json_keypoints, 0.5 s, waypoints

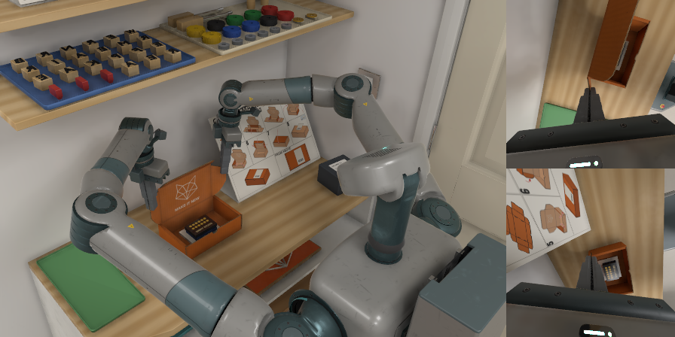R 728 -188 162, 6 9 -99, -90 43 -1, 2. L 731 82 163, 5 -10 -99, -91 -41 -1, 2. Base. Camera -249 641 1055, 59 -57 -57, -69 -72 2
{"right": {"points": [721.3, -199.0, 280.8, 737.8, -192.3, 161.7, 718.1, -182.8, 161.5]}, "left": {"points": [724.9, 93.2, 281.8, 721.5, 77.1, 162.5, 741.5, 86.0, 162.7]}, "base": [0.0, 0.0, 0.000]}

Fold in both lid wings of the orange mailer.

{"right": {"points": [698.9, -176.9, 278.8, 715.7, -179.9, 159.6, 705.6, -162.1, 159.5]}, "left": {"points": [702.8, 72.1, 279.9, 708.1, 57.0, 160.6, 718.8, 74.2, 160.6]}, "base": [-0.3, 0.1, 0.000]}
